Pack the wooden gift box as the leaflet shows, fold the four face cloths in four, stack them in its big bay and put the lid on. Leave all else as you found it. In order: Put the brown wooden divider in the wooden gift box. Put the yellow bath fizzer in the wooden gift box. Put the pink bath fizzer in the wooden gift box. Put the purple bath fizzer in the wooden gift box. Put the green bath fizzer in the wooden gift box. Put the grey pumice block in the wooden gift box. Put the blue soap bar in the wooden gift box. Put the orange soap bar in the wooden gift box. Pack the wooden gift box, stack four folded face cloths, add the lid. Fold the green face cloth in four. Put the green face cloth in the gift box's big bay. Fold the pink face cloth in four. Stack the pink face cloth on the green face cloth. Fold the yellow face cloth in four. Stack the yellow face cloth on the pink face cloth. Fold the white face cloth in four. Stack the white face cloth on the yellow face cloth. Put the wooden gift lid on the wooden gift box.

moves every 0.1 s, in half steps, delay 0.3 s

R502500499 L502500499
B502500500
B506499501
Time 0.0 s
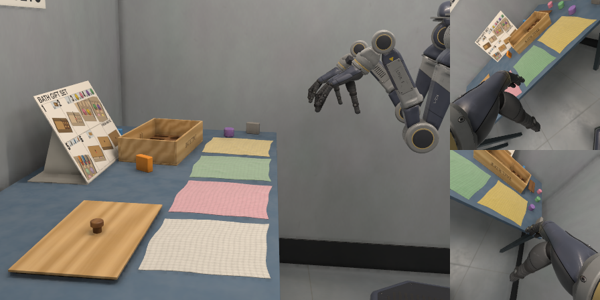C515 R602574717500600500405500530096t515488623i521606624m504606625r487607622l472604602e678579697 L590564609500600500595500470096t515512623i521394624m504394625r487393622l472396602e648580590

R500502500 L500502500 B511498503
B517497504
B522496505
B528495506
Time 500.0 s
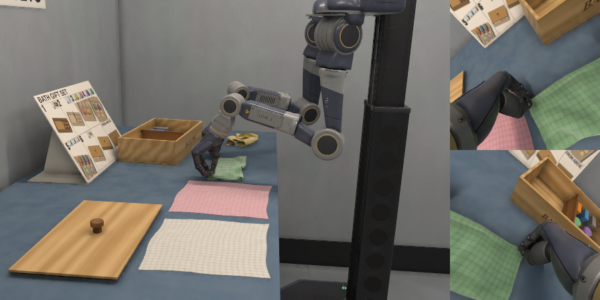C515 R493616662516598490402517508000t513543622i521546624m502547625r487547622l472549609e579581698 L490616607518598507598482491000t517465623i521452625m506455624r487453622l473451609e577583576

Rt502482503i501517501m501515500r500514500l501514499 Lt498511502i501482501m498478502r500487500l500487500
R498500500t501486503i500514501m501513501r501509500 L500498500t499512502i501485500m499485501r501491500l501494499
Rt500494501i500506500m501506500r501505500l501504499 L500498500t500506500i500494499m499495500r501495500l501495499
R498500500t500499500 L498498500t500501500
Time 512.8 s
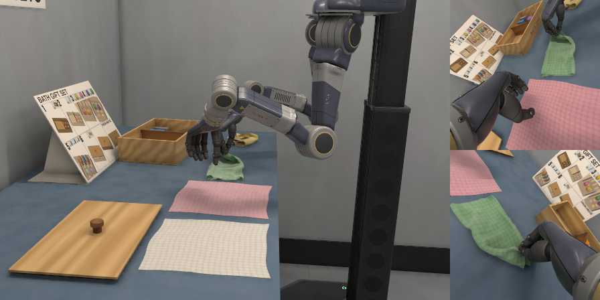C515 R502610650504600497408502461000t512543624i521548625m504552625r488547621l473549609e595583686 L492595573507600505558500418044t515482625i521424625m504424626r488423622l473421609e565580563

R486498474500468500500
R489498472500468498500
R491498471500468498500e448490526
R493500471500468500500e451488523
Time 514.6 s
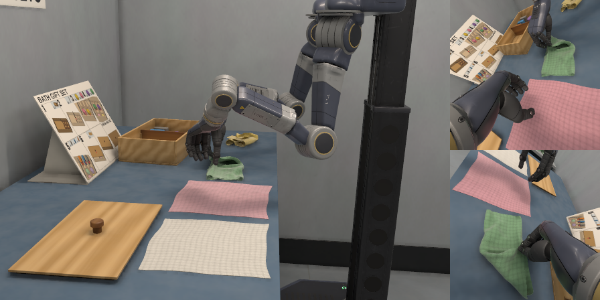C515 R496608634506600502451504413000t512547623i521546624m503554626r488547621l473549609e564578698 L492595573507600505558500418044t515482625i521424625m504424626r488423622l473421609e565580563

R508502467502466499500
R512502468502466499500
R514504469500466500500
R516504469500466500500
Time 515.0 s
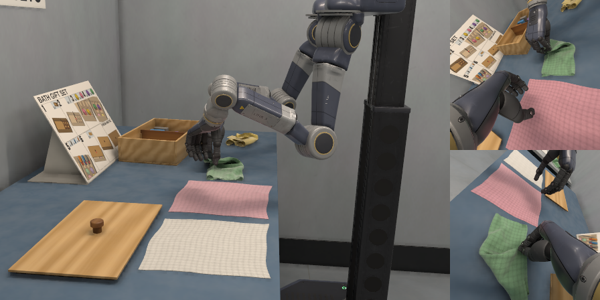C515 R496609627505600504475505403000t512547623i521546624m503554626r488547621l473549609e555574698 L492595573507600505558500418044t515482625i521424625m504424626r488423622l473421609e565580563

R518504471500466500500
R521506472500466500500
R525506473500466500500
R527504476502466500500
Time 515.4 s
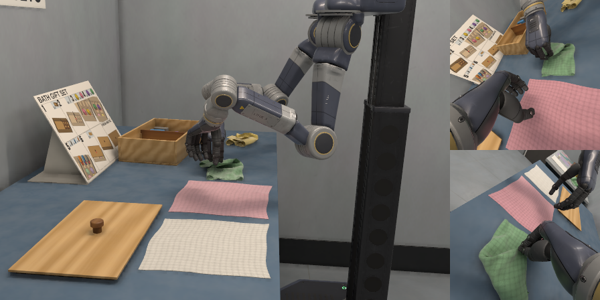C515 R499609620505600506501506400000t512547623i521546624m503554626r488547621l473549609e547570695 L492595573507600505558500418044t515482625i521424625m504424626r488423622l473421609e565580563

R529506476502466500500
R529506476500466502500
R530508481500468500500
R531508485500468500500e483486485
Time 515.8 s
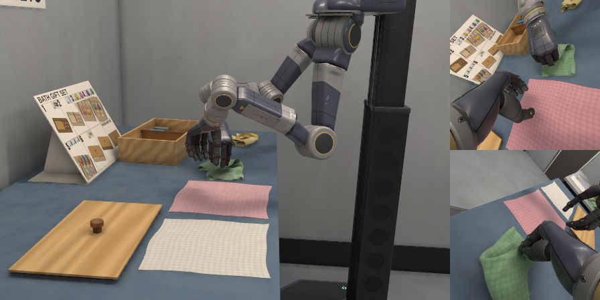C515 R504610614503600508527507404000t512548623i521546624m503554627r488547621l473549609e542567691 L492595573507600505558500418044t515482625i521424625m504424626r488423622l473421609e565580563

R534508488502466500500
R534508490502468500500
R527506490500476500500
R520506495500482500500
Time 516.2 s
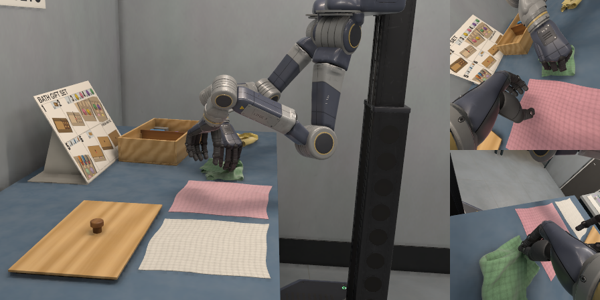C515 R510612610500600509550508414000t512549623i521546624m503554627r488547621l473549609e539564686 L492595573507600505558500418044t515482625i521424625m504424626r488423622l473421609e565580563

R511504499
hold
R504500501500500500500
hold
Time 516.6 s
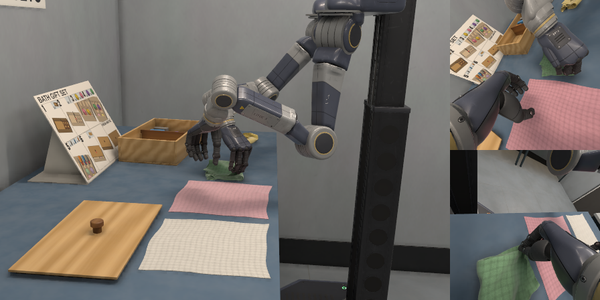C515 R515613608498600510566509426000t512549622i521546624m503554627r488547621l473549609e537563683 L492595573507600505558500418044t515482625i521424625m504424626r488423622l473421609e565580563

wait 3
R504502499
R505502497
R507502496
R509504496
R511504497
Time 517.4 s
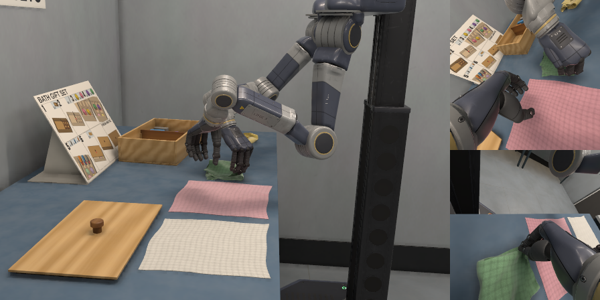C515 R516613608498600510567509426000t512549622i521546624m503554627r488547621l473549609e538563683 L492595573507600505558500418044t515482625i521424625m504424626r488423622l473421609e565580563

R511504497
R511506499
R510506501
R508504502
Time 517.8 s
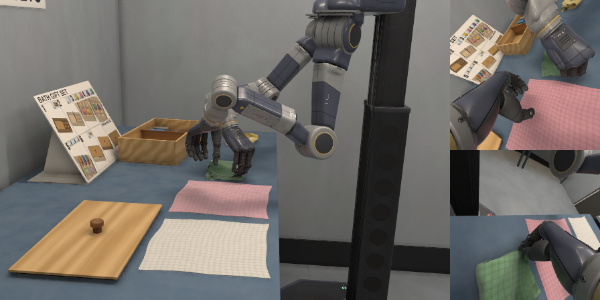C515 R517614607498600510567509426000t512549622i521546624m503554627r488547621l473549609e538563683 L492595573507600505558500418044t515482625i521424625m504424626r488423622l473421609e565580563

R506504501
hold
hold
hold
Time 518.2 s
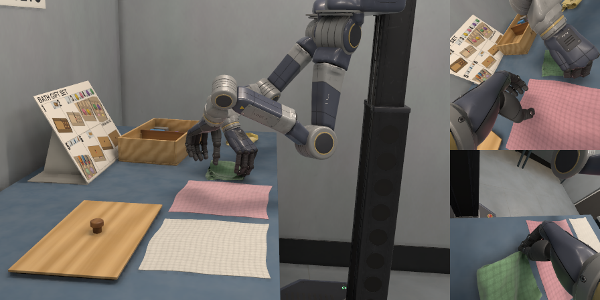C515 R519615606498600510567509426000t512549622i521546624m503554627r488547621l473549609e539564683 L492595573507600505558500418044t515482625i521424625m504424626r488423622l473421609e565580563

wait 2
R504500501t507525486i498486493m501489494r500502501l499502501 L501500502500502500500t500494500i500505500m500505500r500505500l500504500
Rt505507496i499499499m501499497r499509501l497509501 L501502504500504500500
R502500500t503486501i500514501m501509499r500513501l499517501 L500502508500506500500i500505500m500505500r500505500l500504500
Rt503478502i500518501m501512499r500516500l500517500 L499500510500508502500t501492498i500503499m500502499l500503500
Rt504478503i501515501 L499500510500508502500t500499500i500501500m500501500
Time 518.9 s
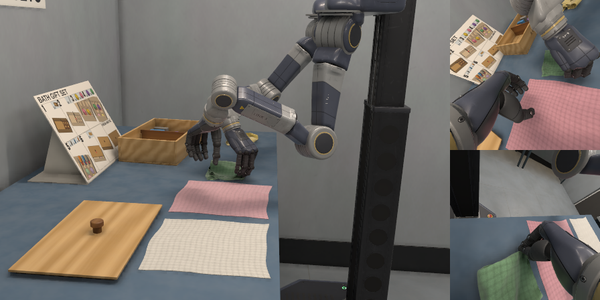C515 R519615606498600510567509426000t512549622i521546624m503554627r488547621l473549609e539564683 L492595573507600505557500418042t515482625i521425625m504425626r488424622l473422609e565580563

R502498500t502487501i500510500r500507500l501505499 L500500508500508500500t500501500
Rr500503500 L500500508500508500500
Rt500499500 L499500510500508502500
R502500500 L499500510500508502500
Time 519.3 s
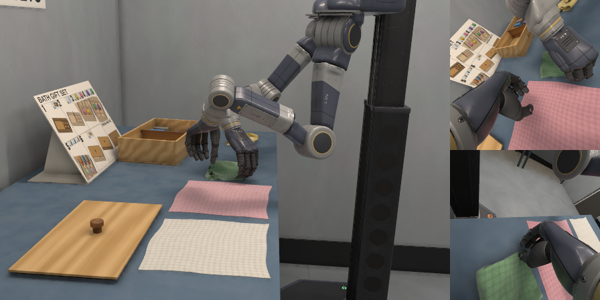C515 R519615606498600510567509426017t515531624i521563625m504565625r488564622l472567610e539564683 L491595575507600505553500415029t515473624i521430625m504429625r488429622l473427609e564579563

R502496500 L499500510500510502500
R502490500 L499502510500510502500
R502482500 L500502515498512500500
R502478500 L500502525498516500500
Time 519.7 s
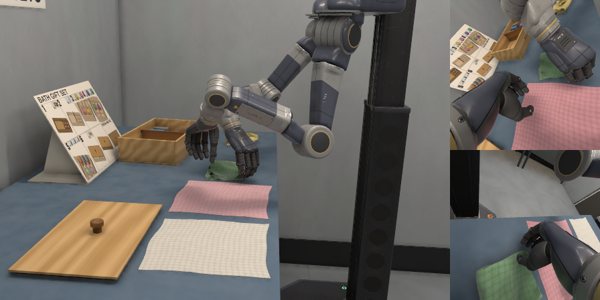C515 R519614606498600510567509426025t515527624i521566625m504566625r487567622l472568609e539564683 L491595577506600504547500412032t515476624i521429625m504429625r488429622l473427609e563579562

R501476502 L500504533500522502500
R501476502 L500504539500526502500
R501476502t500497500i500504500m500504500r500504500l500504500 L500504539500526500500
R500480508500508500500 L502506542500526500500
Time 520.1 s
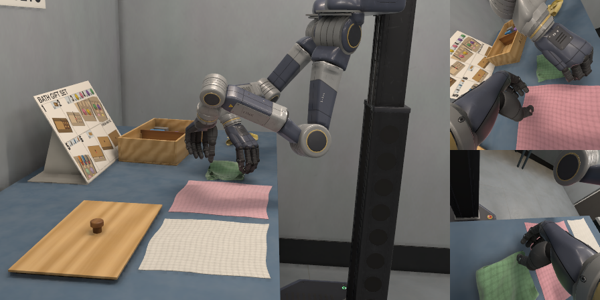C515 R520611606498600510567509426025t515527624i521566625m504567625r487567622l472569609e539564684 L490595580507600502538499408032t515476624i521429625m504429625r488429622l473427609e561578561

R498486514498516500500t500497500 L500506541500526502500
R499492520495520497500 L500504541500526502500
R496494524495524497500 L502504542500526502500
R495494526495528497500 L502504540500524502500
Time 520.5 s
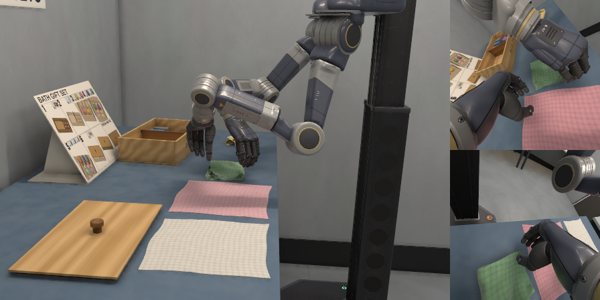C515 R519605607498600509565509425029t515525624i521569625m504569625r487570622l472571609e538563685 L490596589506600501519499402032t515476624i521429625m504429625r488429622l473427609e557577561

R497494528495528497500 L502506540500522500500
R497496528495528497500 L502506542500516500500
R497496526497528497500 L503508544500508500500
R497496526497526497500 L506508543
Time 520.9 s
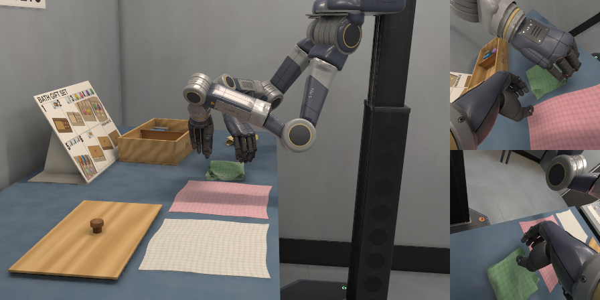C515 R518604612502600506551504414032t515524624i521570625m504570625r487571622l472572609e543568691 L489597598505600499499499400032t515476624i521429625m504429625r488429622l473427609e552575561

R495498526496526499500e534516521 L508510543
R497500526496526499500 L507510545
R499502527498526500500 L505508545
R498504524498524500500 L506508543
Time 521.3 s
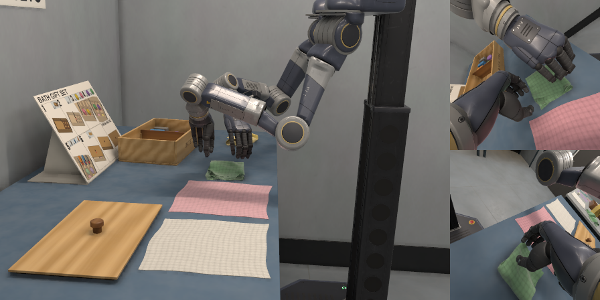C515 R517602618505600501531500405032t515524624i521570625m504570625r487571622l472572609e552572696 L490599607506600498492499400032t515476624i521430625m504429625r488429622l473427609e549574563

R498506524498524500500 L506510543
R497506526498524500500 L506510543
R498504524500524500500 L506508541
R499502520500520500500 L506506534
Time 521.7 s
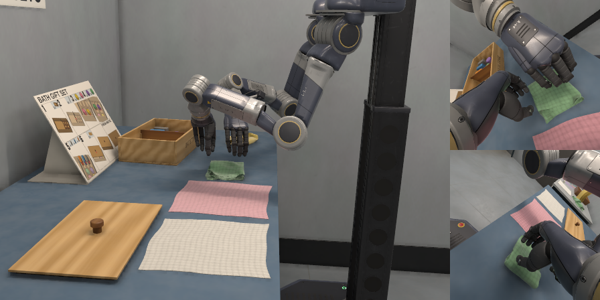C515 R516602623506600498512497401032t515524624i521570625m504570625r487571622l472572609e560576699 L490600617506600498492499400032t515476624i521429625m504429625r488429622l473427609e548575566

R500502515500514500500 L504504524
L503502511
R501502502 L501502502
hold
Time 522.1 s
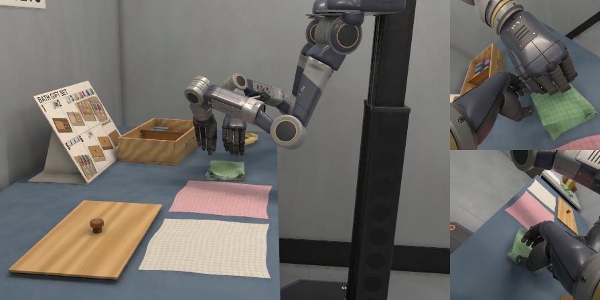C515 R515603628505600496494496400032t515524624i521570625m504570625r487571622l472572609e569579698 L491602626506600498492498400032t515476624i521430625m504429625r488429622l473427609e547575568

hold
hold
R502508499 L503508503
R503516497 L507516504
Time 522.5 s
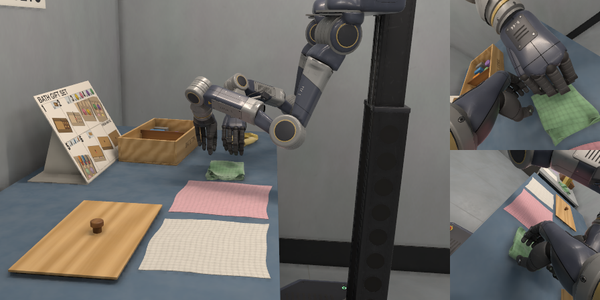C515 R515603629505600496492496400032t515524624i521570625m504570625r487571622l472572609e571580698 L491603627505600498492499400032t515476624i521430625m504429625r488429622l473427609e547575569

R505524497 L509524506
R505528497 L508528508498500501500
R503530497 L510530509
R502526499 L509528506
R502522499 L503524503
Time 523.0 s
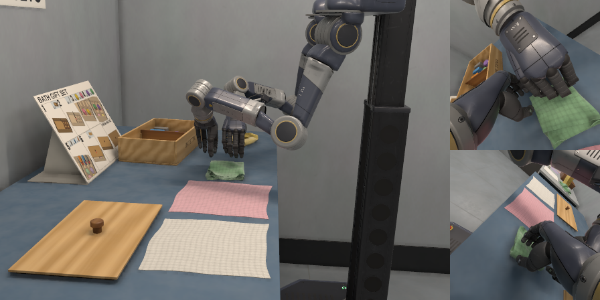C515 R516607629505600496492496400032t515524624i521570625m504570625r487571622l472572609e573580697 L492606628505600498492499400032t515476624i521430625m504429625r488429622l473427609e549576570

R502522499 L502522500e501500494
R502522500 L502522499
R502520500 L502520499
R502516500 L502518500
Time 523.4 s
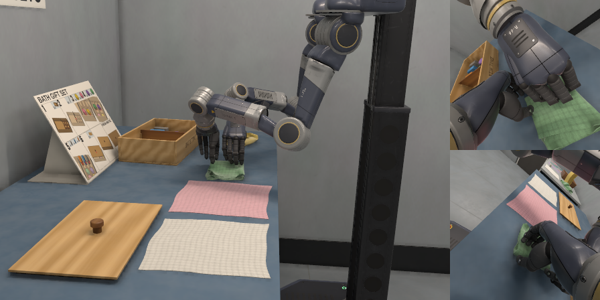C515 R516612629505600496492496400032t515524624i521570625m504570625r487571622l472572609e574581697 L493611629505600497492498400032t515476624i521429625m504429625r488429622l473427609e550576570

R502514500 L502516500
R502510500 L502512500
R502508500 L500508500
R502508500 L500506500
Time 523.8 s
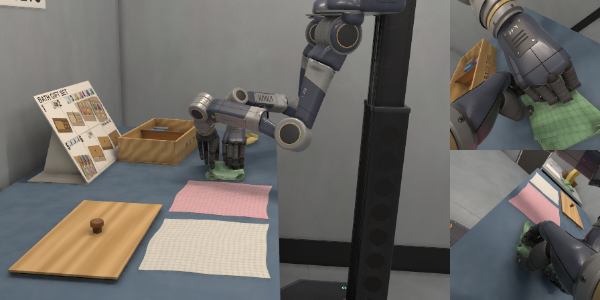C515 R516616628505600496492496400032t515524624i521570625m504570625r487571622l472572609e576581696 L493616629505600497492498400032t515476624i521429625m504429625r488429622l473427609e551577569

L502506500
R502506500
Ri500499501
R502504500500500500500
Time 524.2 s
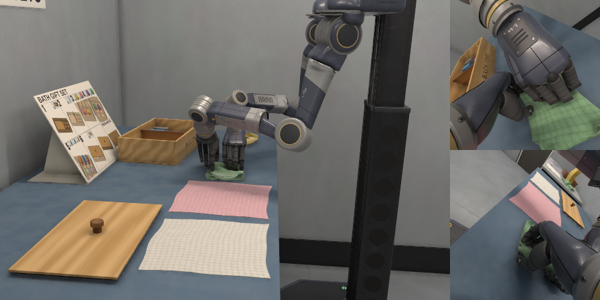C515 R516618629505600496492496400032t515524624i521571625m504570625r487571622l472572609e576581696 L493618629505600497492498400032t515476624i521430625m504429625r488429622l473427609e551577570

hold
hold
hold
R500504498t500505500i500492499m500496500r500494500l500495500 L501506496t500496500i500505500m500505500r500506500l500505500
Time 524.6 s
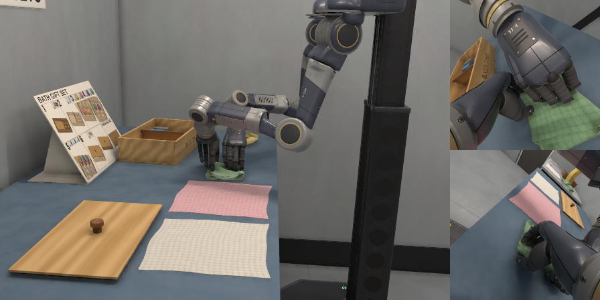C515 R516618628505600495492495400032t515523624i521570626m504570625r487571622l472572609e577581696 L493618629505600497492497400032t515477624i521429625m504429625r488429622l473427609e551577570

R501504496 L501506494
R501504496m500496500r500494500l500495500 L501504494t500496500i500505500m500506500r500506500l500505500
R501504496t500504500i500495500m500496500r500494500l501495500 L501504494t500496500i500505500m500506500r500506500l500505500
R501504496t500504500i500495500m500496500r500494500l501495500 L501506494i500506500m500506500r500506500l500505500
R501504496t500504500i500495500m500496500r500494500l500495500 L501506494t500497501i500506500m500506500r500506500l500505500
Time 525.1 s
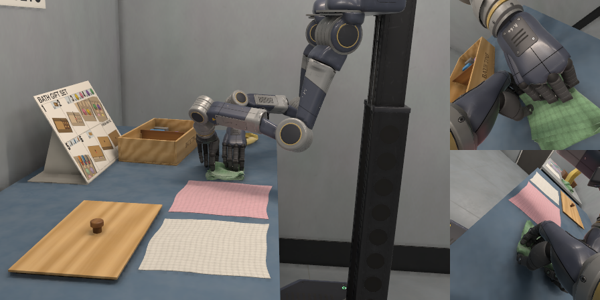C515 R516618628505600495492495400023t515527624i521564625m504567625r487566622l472568609e576581696 L493618629505600497492497400025t515474624i521433625m504434626r488434622l473431609e551577570

R501504496t500504500i500494500m500496500r500494499l500495500 L501506494t500496500i500506499m500506499r500506500l500506500
R501504496t500504500i500494500m500496501r500494499l500495500 L501506494t500496500i500507499m500506499r500506500l500505500
R501504496t500504500i500494500m500496501r500494500l500495500 L501506494t500495500i500506500m500506500r500506500l500506500
R501506496t500505500i500493499m500495500r500495500l500495500 L501506494i500505500m500505500r500506499l500506500
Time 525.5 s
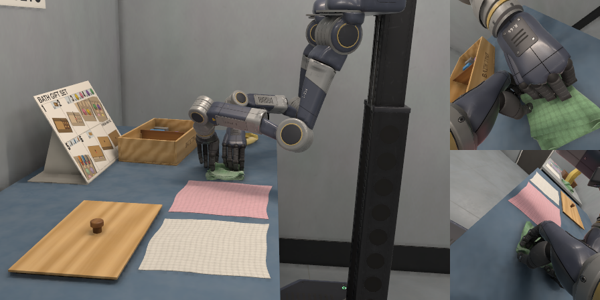C515 R516618627505600495492495400014t515532624i521559626m504562625r487558622l472561609e575581696 L493618628505600497492498400014t515469624i521439626m504442626r488442622l473438609e552577569

Rt500507500i500492499m500494500r500495500l500495500 L501506496t500495500i500506500m500505500r500506499l500506500
Rt500503499i500492498m500494500r500494500l500495500 Lt500494500i499508499m500507499r500505500l500506500
Ri500497499m500495500l500495500 Lt500494499i499508498m500507499l500506500
Rm500494499l500495500 Lt500497499i499507498m500502499
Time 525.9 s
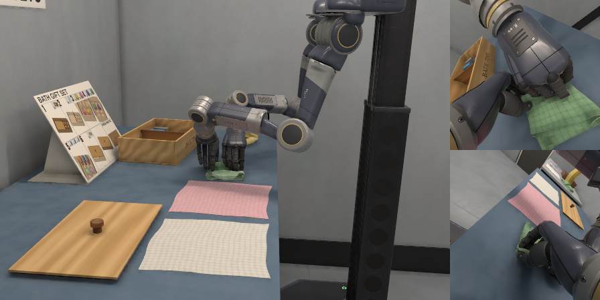C515 R516618626505600495492495400009t515532625i521554626m504558625r487552622l472556609e575581696 L493618627505600497492498400006t515466625i522443626m504446626r487449622l473445610e552577569

Rm500494500 Lt501483494i499512496m501506497
Lt503470487i498519492m501509495
Rt501511498i499496499m500499499 Lt504462481i498524489m502511494
Rt502524492i498489496m501495497 Lt504464482
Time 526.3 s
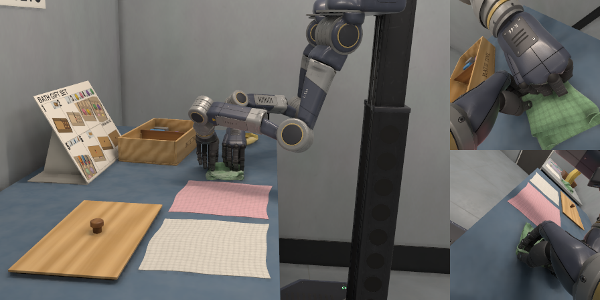C515 R516618626505600495492495400006t515531625i522552626m504553625r487548622l472550609e575581696 L493617627505600497492498400003t515465625i521446627m503449626r487453622l472451610e552577569

Rt504536485i498482492m501492495 Li496522490
Rt505538482i498480490m501490495
hold
Ri498480490m501489495
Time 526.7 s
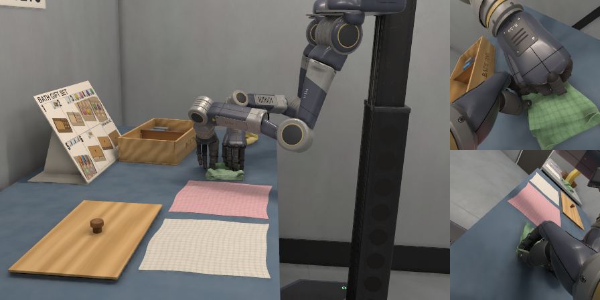C515 R516618626505600495492495400002t514534625i520551626m504552625r487548622l472549609e575581696 L493618627505600497492498400000t516462624i521447626m508450626r487453622l473451610e552577569

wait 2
R502504499t505536482 L502504499
R502502499 L502500499
R502498499 L500496498
R502492499 L500490498
R501488496 L500486498
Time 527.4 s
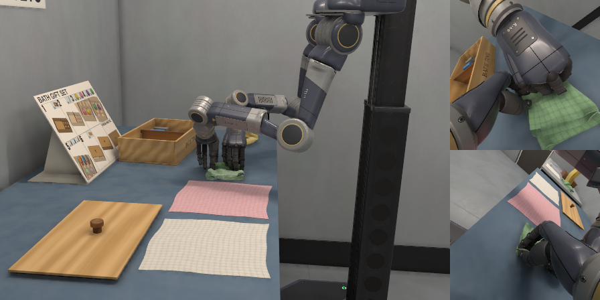C515 R516617626505600495492496400000t515536624i522550626m504552626r487548622l472549609e575581696 L493617627505600497492498400000t516462624i522447626m508450626r487453622l473451610e552577569

R501486496502500500500 L500486498
R503486497 L501486496
R503484497504500499500 L501484496502500500500
R501482496 L503482497
